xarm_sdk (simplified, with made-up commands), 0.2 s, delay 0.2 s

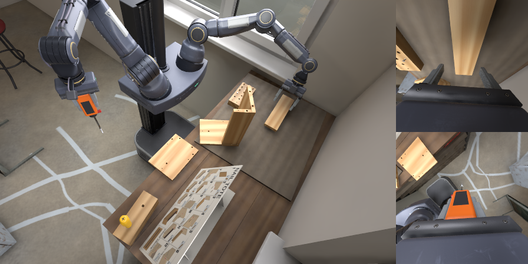R 102 -500 355, 0 0 -100, -50 -87 0, 42. L 627 249 108, 0 -48 -88, 100 0 -1, 87. Base. Camera 653 -681 970, -26 47 -84, 79 60 9
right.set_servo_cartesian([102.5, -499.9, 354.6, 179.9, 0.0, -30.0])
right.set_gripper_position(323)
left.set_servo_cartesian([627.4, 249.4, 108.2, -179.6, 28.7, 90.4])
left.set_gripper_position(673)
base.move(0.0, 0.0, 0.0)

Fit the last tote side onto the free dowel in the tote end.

right.set_servo_cartesian([102.2, -500.0, 355.4, 180.0, 0.1, -30.0])
right.set_gripper_position(248)
left.set_servo_cartesian([636.9, 255.1, 82.7, -179.8, 30.1, 92.8])
base.move(-0.1, 0.1, 0.0)
